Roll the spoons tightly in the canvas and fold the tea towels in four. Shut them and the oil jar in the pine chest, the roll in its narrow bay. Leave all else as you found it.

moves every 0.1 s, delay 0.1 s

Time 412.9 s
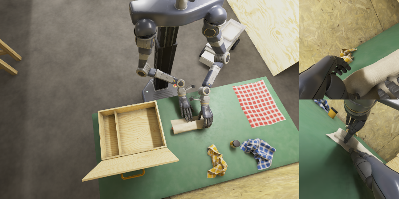C567 R573810353506595469526469409030t555604574i527644597m504653602r483645597l460623585e489760419 L599793323494587451479547586064t515493625i521414626m504414625r488413622l472411609e637748438

hold
R499500500
R499501500
R499502501
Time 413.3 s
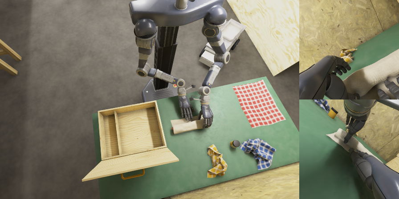C567 R573810353506595469526469409030t555604574i527644597m504653602r483645597l460623585e489760419 L599792324494587451479547586064t515492625i521414626m504414625r488413622l472411609e637748438

hold
R499501502
R499502501
R499502501
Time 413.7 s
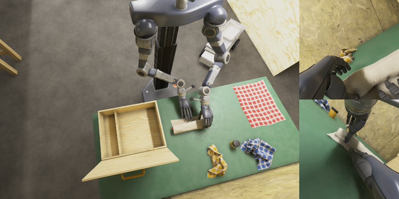C567 R573811353506595469526469409030t555604574i527644597m504653602r483645597l460623585e489760419 L599792323494587451479547586064t515492625i521414626m504414625r488413622l472411609e637748438

hold
R499501501
R499502501
R499503502
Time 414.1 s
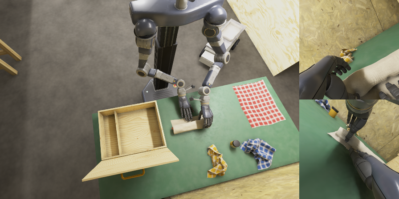C567 R573811353506595469526469409030t555604574i527644597m504653602r483645597l460623585e489760419 L599792323494587451479547586064t515492625i521414626m504414625r488413622l472411609e637748438

R499503502
R499504502
R499504501
R499504502i500499500
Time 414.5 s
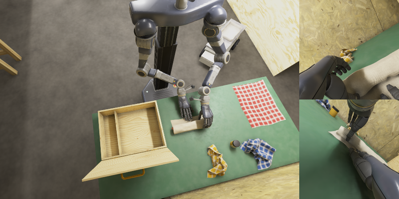C567 R573813354506595469526468409031t555604574i527644596m504654600r483645597l460623585e489760419 L599792323494587451479547586064t515492625i521414626m504414625r488413622l472411609e637748438

R498504502m500498502
Ri500499500m500498503
Ri501499500r500499501
R499503501i501499500m500497504
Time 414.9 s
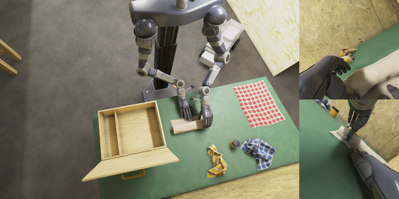C567 R573813354506594468526467409031t555604574i526645596m504655600r482646597l460623585e489760419 L599792324494587451479547586064t515492625i521414626m504414625r488413622l472411609e637748438

R499504501i501499499
Ri501499499m501497504r500499501
R498504502i501499498m501496504
Ri501500496
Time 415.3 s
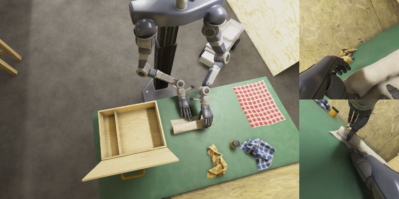C567 R573813354507594467526466409031t555604574i526644596m504655600r482645597l460623585e489760418 L599792324494587451479547586064t515492625i521414626m504414625r488413622l472411609e637748438

Ri501501496m501496505
Ri501500498m501495506r500498502
Ri500499502m501494507
Ri499498504 Lt500502500i500498500m500498500r500498500l500498500
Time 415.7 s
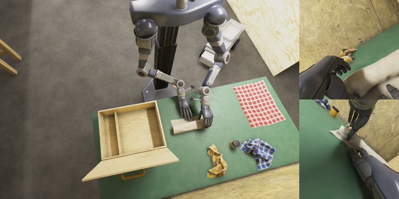C567 R573814354506594467526467409032t555604574i528645592m504656599r482646596l460623585e489760418 L599792323494587451479547586064t515492625i521414626m504414625r488413622l472411609e637748438

R498503502m501493508r500497503 L500500499503500500500
R498504502i499498504 L500501497507500501500t500503500i500497500m500497500r500497500l500498499
Ri499498504m501493508 L499501496509500502500
Rm501492508 L499501496509499502500t500503500i500498500m500498500r500497500l500496499
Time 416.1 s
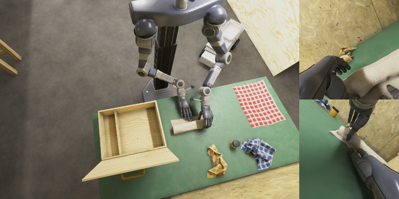C567 R573814354506594467526466409031t555604574i527645595m504655600r482645597l460623585e489760419 L599793323493590457478541589069t515495625i521411626m504411625r488411622l473411609e640745432

R498504502m501492508 L499501497509499501500r500498500
Ri500497504 L498501497509500501500t500502500i500498500m500498500r500498500l500495498
Rm501492509r501498503 L498502496509500502500
Rm501492509 L498502497509500502500
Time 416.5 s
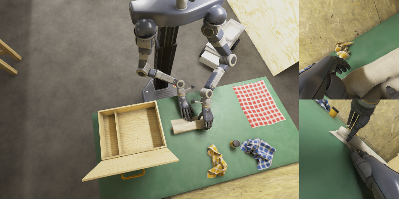C567 R573813354506594467526466410031t555604574i527645596m504654600r482645597l460623585e489760419 L599794322492594468477529593073t515497625i521410626m504410625r488409622l473409609e643740426

R498503502i500498503m501491509 L498502498509500501500l499497499
R498504502m501491509 L499502498509500501500
Ri500499501 L499502497509500501500e503484480
L499503497509500501500
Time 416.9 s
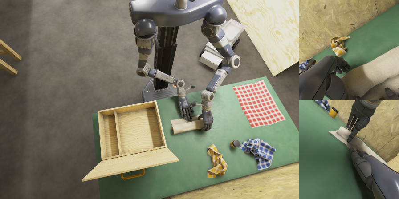C567 R573813353507594466526466410030t555604574i527644597m504654601r482644598l460623585e489760418 L598795321489598483476514596074t515498625i521409626m504409625r488408622l473408608e645733415

R498504502m501492509 L499503498509500502500
Rr501499501 L499502498509500502500
Ri501499499 L499501499
L499500500502500500500
